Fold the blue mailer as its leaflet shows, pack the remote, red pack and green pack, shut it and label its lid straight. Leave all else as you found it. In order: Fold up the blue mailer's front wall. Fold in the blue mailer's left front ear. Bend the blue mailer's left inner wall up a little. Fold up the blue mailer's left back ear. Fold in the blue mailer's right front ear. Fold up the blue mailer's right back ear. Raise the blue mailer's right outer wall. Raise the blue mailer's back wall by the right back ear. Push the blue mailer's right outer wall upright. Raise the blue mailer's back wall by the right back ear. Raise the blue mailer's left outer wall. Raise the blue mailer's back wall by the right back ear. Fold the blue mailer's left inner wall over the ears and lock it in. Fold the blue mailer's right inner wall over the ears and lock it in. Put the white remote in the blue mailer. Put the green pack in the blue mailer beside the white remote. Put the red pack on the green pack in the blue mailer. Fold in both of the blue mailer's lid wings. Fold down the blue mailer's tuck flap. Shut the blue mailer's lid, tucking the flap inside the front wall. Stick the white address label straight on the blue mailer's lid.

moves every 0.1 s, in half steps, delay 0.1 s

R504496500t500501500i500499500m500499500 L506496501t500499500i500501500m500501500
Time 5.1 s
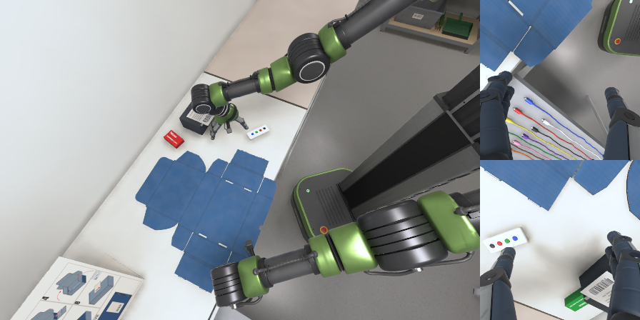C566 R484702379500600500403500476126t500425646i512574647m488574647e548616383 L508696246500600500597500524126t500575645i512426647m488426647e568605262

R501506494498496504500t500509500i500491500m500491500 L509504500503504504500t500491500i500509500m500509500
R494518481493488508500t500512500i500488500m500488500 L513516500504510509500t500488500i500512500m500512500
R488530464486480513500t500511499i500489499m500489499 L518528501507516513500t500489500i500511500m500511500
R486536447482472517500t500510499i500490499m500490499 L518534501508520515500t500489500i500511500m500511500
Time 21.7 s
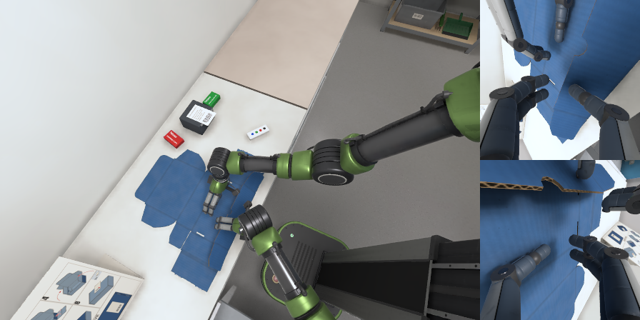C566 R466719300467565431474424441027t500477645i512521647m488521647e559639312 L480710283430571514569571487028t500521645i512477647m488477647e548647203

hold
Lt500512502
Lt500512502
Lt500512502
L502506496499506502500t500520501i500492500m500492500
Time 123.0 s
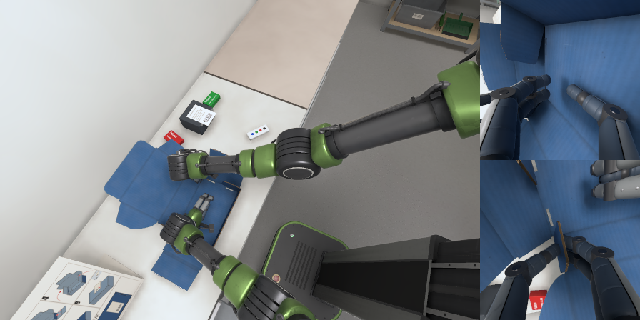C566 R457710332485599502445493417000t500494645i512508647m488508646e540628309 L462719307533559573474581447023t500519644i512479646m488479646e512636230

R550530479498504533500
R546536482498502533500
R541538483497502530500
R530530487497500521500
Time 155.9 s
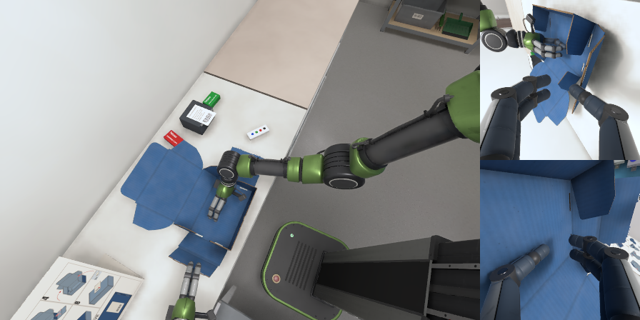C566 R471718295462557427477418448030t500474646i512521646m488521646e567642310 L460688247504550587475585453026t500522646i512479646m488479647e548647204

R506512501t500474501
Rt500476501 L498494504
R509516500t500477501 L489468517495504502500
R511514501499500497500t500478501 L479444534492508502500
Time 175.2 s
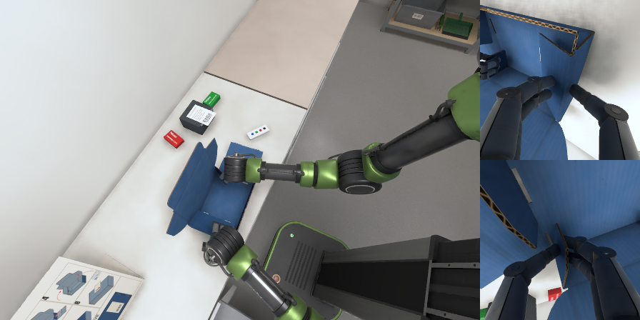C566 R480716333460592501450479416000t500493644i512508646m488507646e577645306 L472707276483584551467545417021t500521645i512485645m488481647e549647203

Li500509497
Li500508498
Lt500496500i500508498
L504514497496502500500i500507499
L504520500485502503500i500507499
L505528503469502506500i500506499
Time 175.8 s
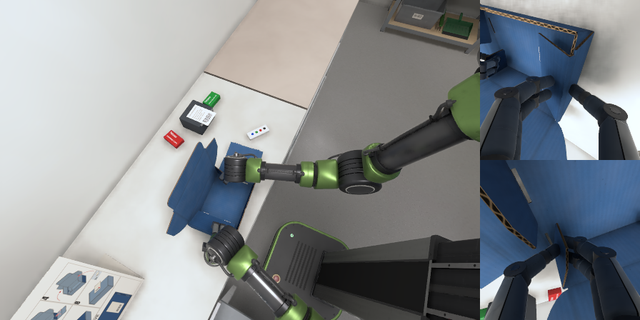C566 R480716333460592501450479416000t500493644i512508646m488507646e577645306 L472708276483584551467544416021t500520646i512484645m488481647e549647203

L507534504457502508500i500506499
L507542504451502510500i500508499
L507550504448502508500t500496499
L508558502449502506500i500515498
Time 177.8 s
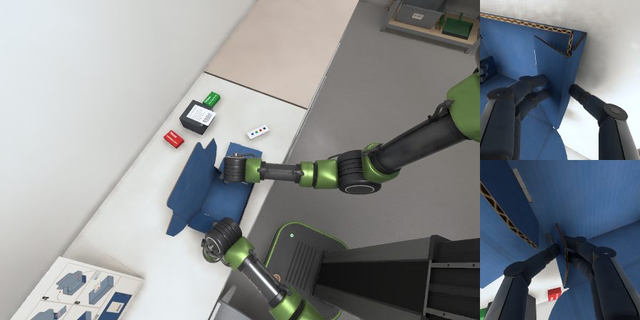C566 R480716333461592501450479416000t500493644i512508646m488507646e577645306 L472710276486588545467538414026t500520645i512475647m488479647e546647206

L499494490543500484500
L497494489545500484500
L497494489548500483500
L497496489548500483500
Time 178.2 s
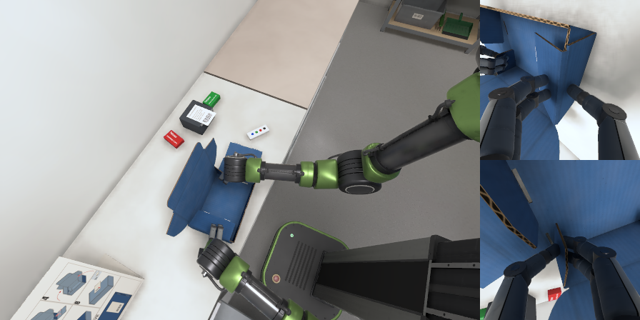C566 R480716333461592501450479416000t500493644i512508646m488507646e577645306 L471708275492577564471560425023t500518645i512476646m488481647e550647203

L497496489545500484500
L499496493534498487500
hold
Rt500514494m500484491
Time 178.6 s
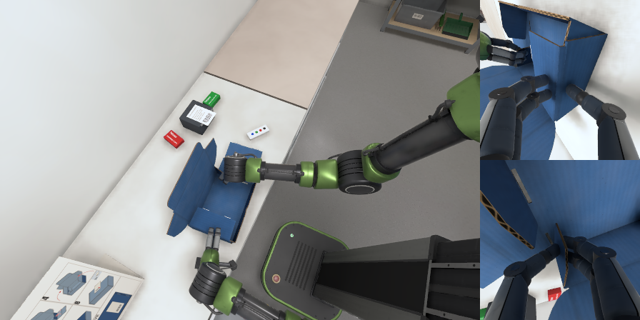C566 R480716333461592501450479416000t500493644i512508646m488507646e577645306 L471707274498561580477577441021t500517644i512477646m488482646e552647202

Li500504499m500503499
Li500503499
Lt500498500
L502502501i500502500m500501500
L502510501t500499500
L503520499i500501500
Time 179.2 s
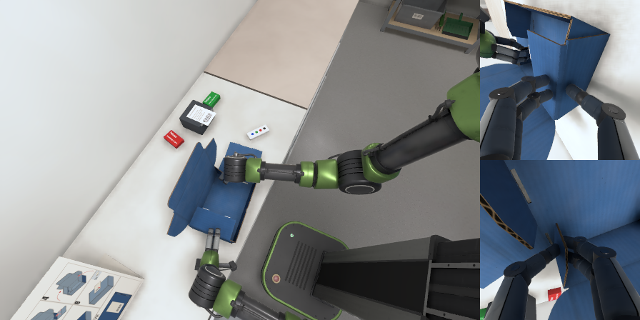C566 R480716333461592501450479416000t500493644i512508646m488507646e577645306 L471707274498559581478579442020t500517645i512477646m488483646e553647202

L505530498t500501500i500501500
L505534498i500501500m500501500
L507532499
L507526499t500498499i500506499m500507498
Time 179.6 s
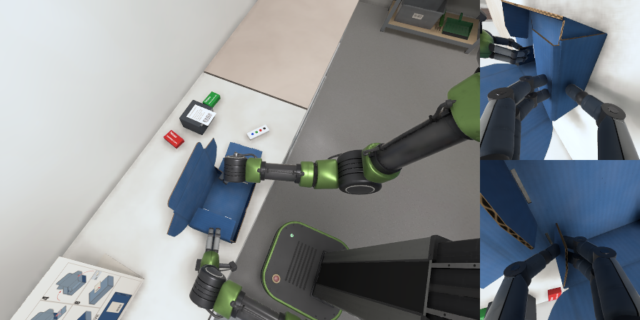C566 R480716333460592501450479416000t500493644i512508646m488507646e577645306 L471709274498558582478579443024t500517645i512474647m488478647e553647202

Lt500496499i500509498m500511498
Lt500497499m500512498
hold
hold
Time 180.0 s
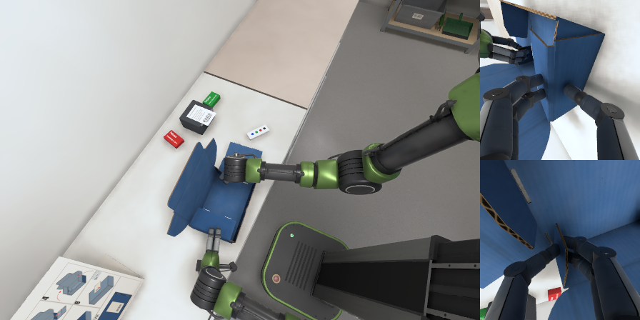C566 R480716333460592501450479416000t500493644i512508646m488507646e577645306 L471710273498557582478580444025t500514644i512470647m488474647e552647202

L509512505481500506500
L510504510467496511500
L511498513456494519500
L510494515452494522500i500510499
R499498502498500495500 L508498514453496520500
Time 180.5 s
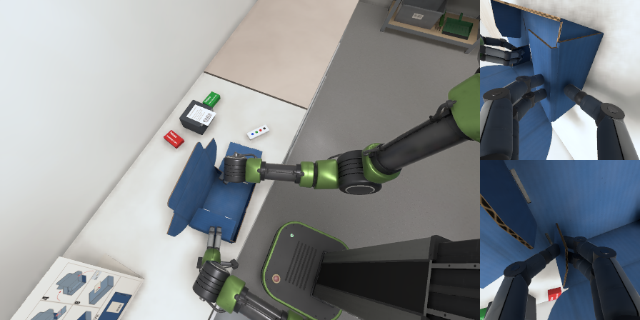C566 R480716333460592501450479416000t500493644i512508646m488507646e577645306 L471709274494565575475572435024t500515644i512471646m488475647e553647201

R495494502496500491500 L508504514454498518500
R491490504495500488500 L508510511457498516500
R488488505494500485500 L507516508460498515500
R491490504 L506520506469500511500
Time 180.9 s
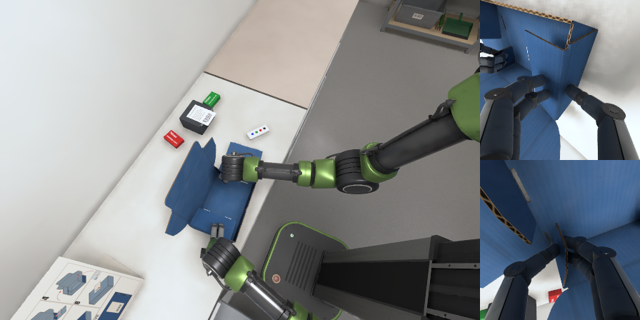C566 R479715334465594500449480417000t500493644i512508646m488507646e573644307 L472707275484580557470551420022t500516644i512473645m488480646e550647202

L506522506
R497498501 L505524503
hold
hold
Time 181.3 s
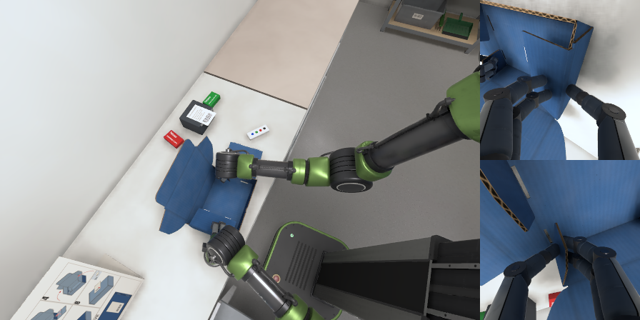C566 R479714334468595498448481417000t500493645i512508646m488507646e571643308 L472707276481584551468544416022t500517644i512474645m488482646e549647203

R503500495500502500500 L503526495493502501500
R507500488500504500500 L501526489493504501500
R513500475500508500500 L498526478493510501500
R517500464500512500500 L494524469492512502500
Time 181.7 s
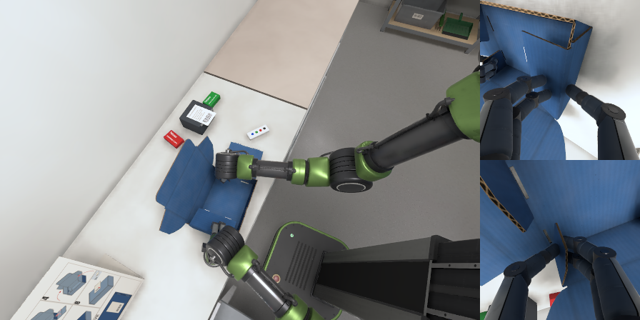C566 R479714333468595499446481418000t500493645i512508646m488506646e571643307 L472707276482584551467544416022t500516644i512473645m488481646e549647203

R522500455500514500500 L491524461492516502500
R521500452500516500500 L491524459493516501500
R518500458500514500500 L492524464493514501500
R514500466499510502500 L493524471493510501500
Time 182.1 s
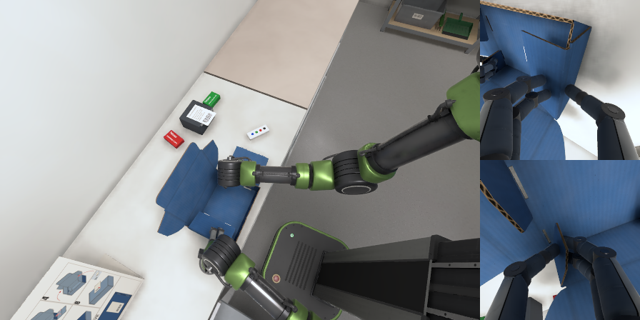C566 R482714327469595502440482422000t500493645i512508646m488506645e573644306 L470707270486584552460544419022t500515644i512472645m488480646e551647202

R510500478497506501500 L497524480
hold
L504524493493502501500
R500500496500500500500
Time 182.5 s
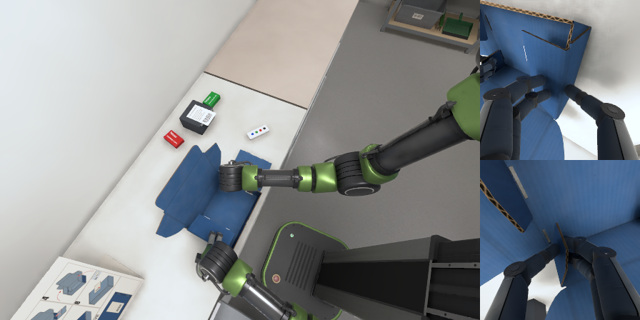C566 R484714324468595503437481425000t500492645i512508646m488506645e575644305 L469707268488584553457543421022t500515644i512472645m488480646e552647201

hold
L505522496
Rt500511495i500484491m500489494
Rt500504498i500494497m500496498
R500498496t500499500i500501500m500501500
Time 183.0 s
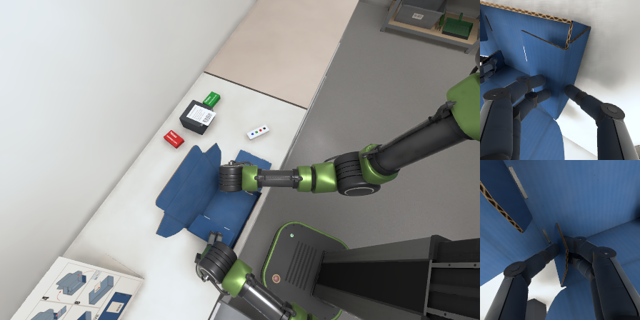C566 R484714324468595503436481425000t500492645i512508646m488506645e575644305 L469707268489584553457544421022t500515644i512472646m488479646e552647201

Rt500498500i500502500m500502500
R502496496t500497500i500503500m500503500
R505486498t500496500i500504500m500504500
R509472500497500501500t500487500i500512500m500512500
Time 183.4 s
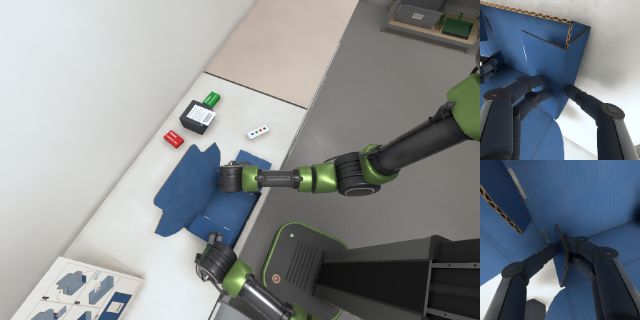C566 R484713324468595503437481425003t500489645i512511646m488508646e575645305 L469707268489584553457543421022t500515644i512472646m488479647e552647201

R513456500491502500500t500480501i500520501m500520501
R518446501484506500500t500475500i500523501m500522501
R520446502475510500500t500474500i500527500m500526501
R519454506470512500500t500473500i500528500m500530500
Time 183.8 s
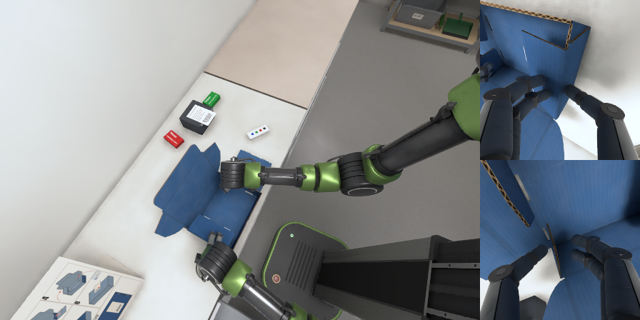C566 R486707324468595498436477427048t500466646i512532647m488529647e578645305 L469707268489584553457543421022t500515644i512472646m488479647e552647201

R517466511468512501500t500473500i500526500m500529500
R516478518468514501500t500473499i500529499m500529499
R515488522466516500500t500480499i500520499m500517500
R516496525463516501500m500511499
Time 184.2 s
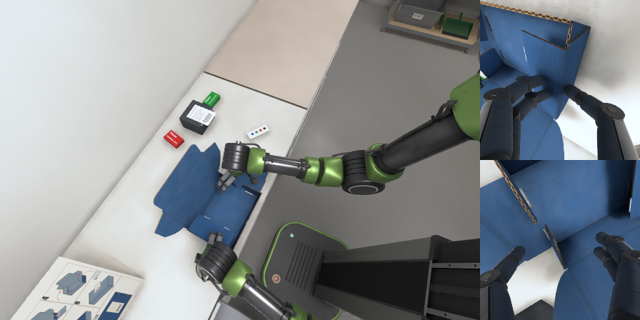C566 R489701325467593485431465437118t500432646i512568647m488566647e579645307 L469707268489584553457543421022t500515644i512472646m488479647e552647201

R515500526462516500500m500506500
R514504528459518500500
R513508527459518500500m500501500
R513512527459520500500
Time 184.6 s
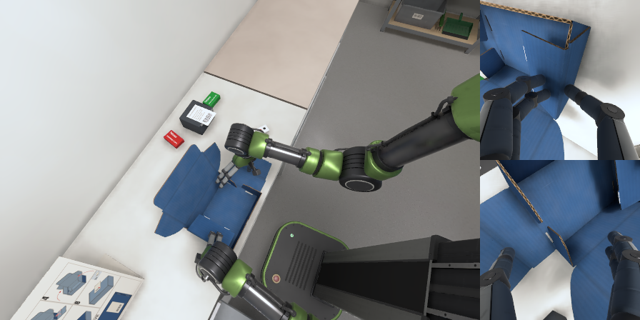C566 R491701328465589470426455450126t500425645i512574646m488574647e579645309 L469707268489584553457543421022t500515644i512472646m488479647e552647201

R513516526457520499500
R513520526454520500500
R514524524454522500500
R513524523454522500500
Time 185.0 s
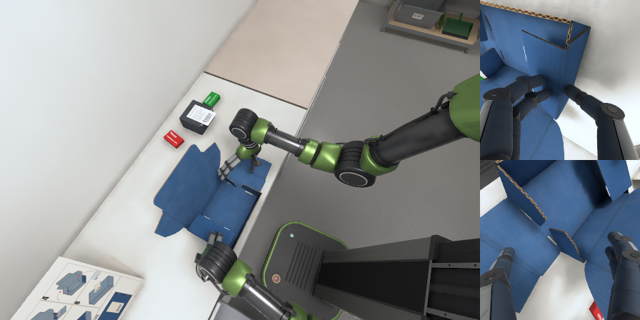C566 R493703332461580454422445470126t500425645i512574646m488574647e577645313 L469707268489584553457543421022t500515644i512472646m488479647e552647201

R510526519455522499500
R508524518456522497500
R507524513458522493500
R504522509461520492500
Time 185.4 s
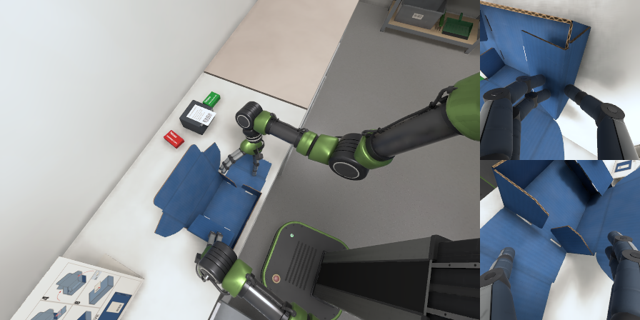C566 R495707335455567441420441494126t500425645i512574646m488574647e575643318 L469707268489584552457543421022t500515644i512472646m488479647e552647201

R503520506464518492500
R501520503466518491500
R500518500470516488500
R498516499471516486500
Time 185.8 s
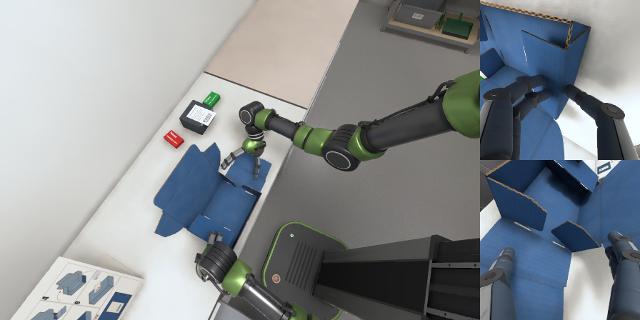C566 R495710336451556433418445514126t500425645i512574646m488574647e571641324 L469707268489584552457543421022t500515644i512472646m488479647e552647201

R498516495473514483500
R499516490474514481500
R499514488475514479500
R500514487476514478500
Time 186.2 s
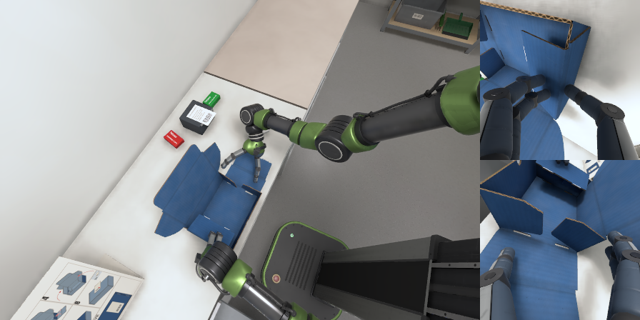C566 R495713335450549429415457531126t500425645i512574646m488574647e564637331 L469707268489584552457543421022t500515644i512472646m488479647e552647201

R503512486477514476500
R504510484479512475500
R504508484482510474500
R504506484484510475500
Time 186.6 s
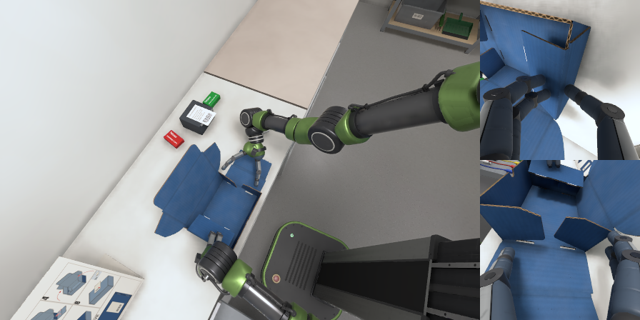C566 R495715333450546426413473542126t500425645i512574646m488574647e559634336 L469707268489584552457543421022t500515644i512472646m488479647e552647201

R504504484486508476500
R506504485487508477500
R504500488
R502500492
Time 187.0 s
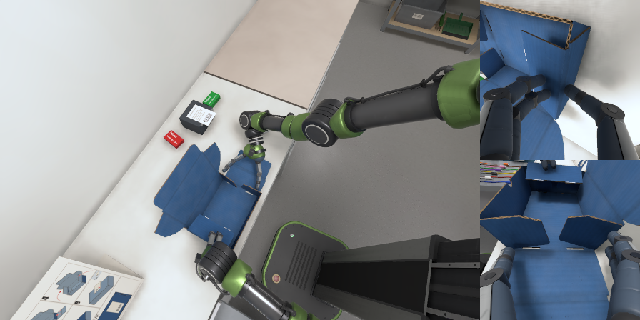C566 R496716331452546425413486547126t500425645i512574646m488574647e556631338 L469707268489584552457543421022t500515644i512472646m488479647e552647201

hold
hold
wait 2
Rt500499499i500502499m500502499
Rt500491496i500509496m500510496
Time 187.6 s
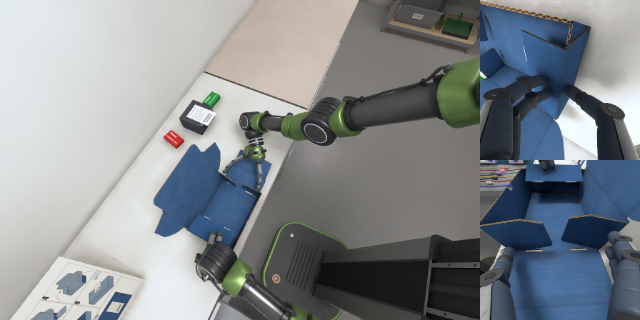C566 R496716330453546425413490548126t500425645i512574646m488574647e556631338 L469707268489584552457543421022t500515644i512472646m488479647e552647201

Rt500481489i500519489m500519489
Rt500477485i500524485m500524485
Rt500481486i500520486m500519486
hold
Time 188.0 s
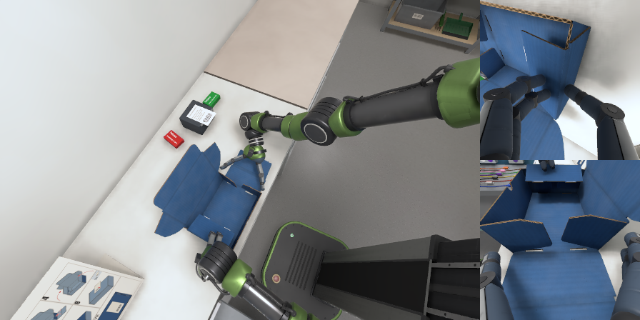C566 R496716330453546425413490548126t500404633i512595635m488595635e556631338 L469707268489584552457543421022t500515644i512472646m488479647e552647201

Rm500505495
hold
hold
R492510486502502492500
R483520473506502485500
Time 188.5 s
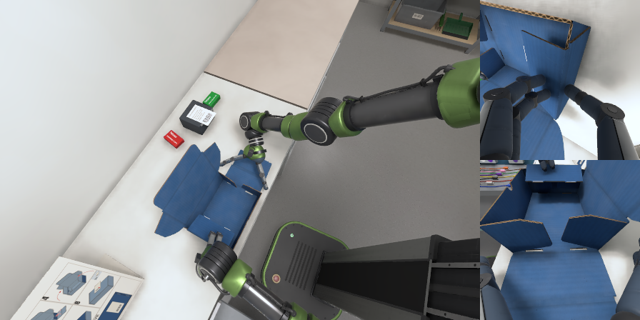C566 R496716330453546425413490548126t500397627i512602629m488601629e556631338 L469707268489584552457543421022t500515644i512472646m488479647e552647201

R480520466507502483500
R481516467507502488500
R484510471507502492500
R487506474
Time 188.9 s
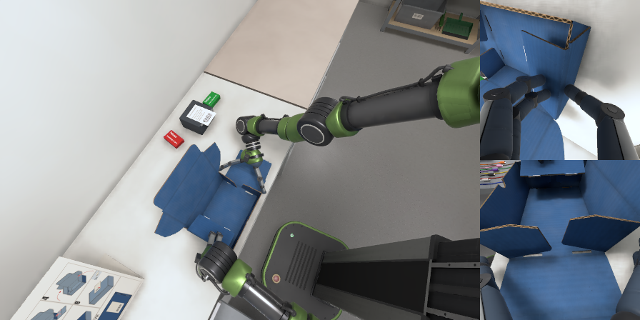C566 R494718326456552427413495549126t500397627i512602629m488601629e553630337 L469707268489584552457543421022t500515644i512472646m488479646e552647201

R491504479504500497500
hold
hold
Rt500501500
